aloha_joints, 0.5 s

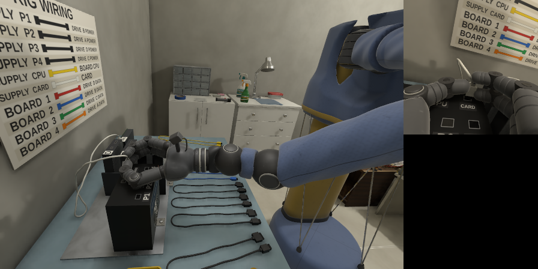R joints 91 14 128 105 -34 -21 -5, 392 -1051 972, -10 -99 -11, -97 8 22, 3, tips 0 -13 157, 15 10 160, -15 16 160. Torso joints 684. Base. Camera 788 -901 1231, -91 9 -41, 7 100 7
[1.582, 0.247, 2.232, 1.837, -0.594, -0.365, -0.091, 0.02, 0.000, -0.013, 0.157, 0.015, 0.010, 0.160, -0.015, 0.016, 0.160, 0.684, 0.000, 0.000, 0.000]

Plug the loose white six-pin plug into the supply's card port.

[1.592, 0.254, 2.228, 1.862, -0.589, -0.445, -0.035, 0.00, 0.000, -0.003, 0.151, 0.015, 0.001, 0.155, -0.015, 0.003, 0.155, 0.684, 0.000, 0.000, 0.000]
